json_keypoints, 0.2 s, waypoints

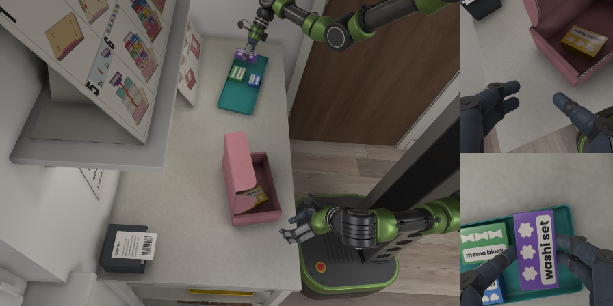R 481 -633 860, 21 -9 -97, -42 -91 -1, 42, tips 0 -30 145, 12 30 146, -12 29 147. L 450 174 916, 63 -12 -77, -54 -78 -32, 41, tips 0 29 146, 12 -28 147, -12 -29 147. Base. Camera 711 508 1823, -10 -55 -83, -99 8 7
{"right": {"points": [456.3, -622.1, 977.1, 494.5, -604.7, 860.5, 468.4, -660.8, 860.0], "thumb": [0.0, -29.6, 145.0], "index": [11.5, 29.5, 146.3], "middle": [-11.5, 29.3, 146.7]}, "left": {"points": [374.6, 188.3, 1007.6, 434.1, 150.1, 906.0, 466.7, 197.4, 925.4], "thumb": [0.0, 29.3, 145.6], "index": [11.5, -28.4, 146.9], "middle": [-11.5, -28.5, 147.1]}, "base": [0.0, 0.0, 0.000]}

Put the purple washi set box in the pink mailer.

{"right": {"points": [509.8, -528.9, 999.7, 531.2, -514.6, 880.0, 507.7, -556.3, 880.4], "thumb": [0.0, -20.6, 143.0], "index": [11.5, 21.3, 144.6], "middle": [-11.5, 20.2, 144.9]}, "left": {"points": [375.3, 188.2, 1007.6, 434.6, 150.4, 905.8, 467.0, 197.7, 925.1], "thumb": [0.0, 29.5, 145.6], "index": [11.5, -28.2, 147.1], "middle": [-11.5, -28.6, 147.0]}, "base": [0.0, 0.3, 0.000]}
